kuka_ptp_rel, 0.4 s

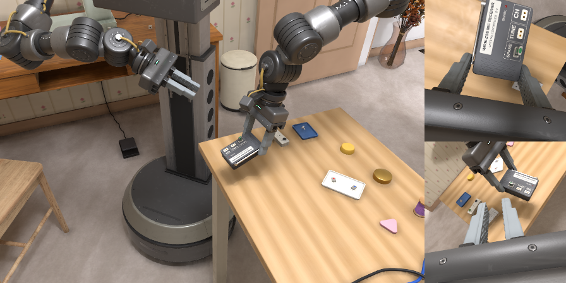R joints 55 -1 -78 104 -41 -21 -101, 327 256 230, -12 89 -44, 98 3 -21, 20. L joints 67 85 -92 132 -59 -17 -88, 327 427 119, 17 -16 -97, -61 -79 2, 64. Torso joints 808. Camera 1016 612 714, -70 -31 -64, -40 92 0

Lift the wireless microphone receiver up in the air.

R: PTP_REL {A1 -1.58, A2 -4.29, A3 -2.79, A4 -7.80, A5 2.74, A6 5.06, A7 -8.08}
L: PTP_REL {A1 1.19, A2 -2.18, A3 1.69, A4 0.40, A5 -5.76, A6 6.74, A7 -10.83}
L: GRIP(54.2)
